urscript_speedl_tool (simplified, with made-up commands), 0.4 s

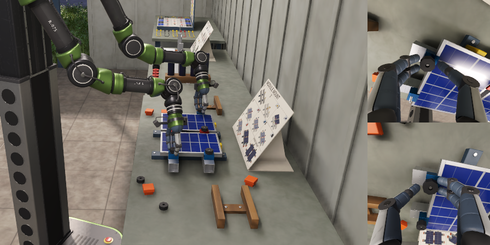R -4 743 1400, 0 100 0, -31 0 95, 34, tips 0 -26 145, 12 25 147, -12 25 147. L 120 742 1833, 0 100 0, 33 0 -94, 36, tips 0 27 145, 12 -26 147, -12 -25 147. Base. Camera 845, 2 41 91, 100 -5 0

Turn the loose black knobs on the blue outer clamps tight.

right: speedl(in_tool([0.001, 0.000, 0.000, 0.00, 0.00, 0.33]), a=5)
right: rq_move(208)
right: set_thumb([0.000, 0.014, 0.000])
right: set_index([0.000, -0.010, 0.000])
right: set_middle([0.000, -0.016, 0.000])
left: speedl(in_tool([-0.001, 0.001, 0.001, 0.00, 0.01, 0.33]), a=5)
left: rq_move(213)
left: set_thumb([0.000, -0.019, 0.001])
left: set_index([0.000, 0.014, 0.000])
left: set_middle([0.000, 0.012, 0.000])
set_base([0.000, 0.000, 0.000])
